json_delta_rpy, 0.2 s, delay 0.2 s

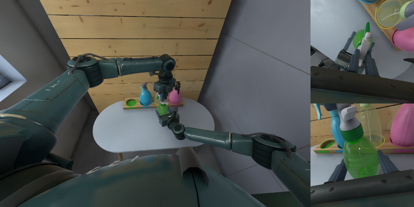R 539 88 60, 77 57 -29, 59 -81 0, 69. L 536 86 171, -1 0 -100, 80 -60 -1, 15. Base. Camera 107 21 582, 67 18 -72, 26 -97 0

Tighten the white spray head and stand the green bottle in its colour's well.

{"right": {"position": {"x": -0.4, "y": 0.2, "z": 0.0}, "rotation": {"roll": 0.1, "pitch": 0.0, "yaw": -0.1}, "grip": 0.84}, "left": {"grip": 0.01}}
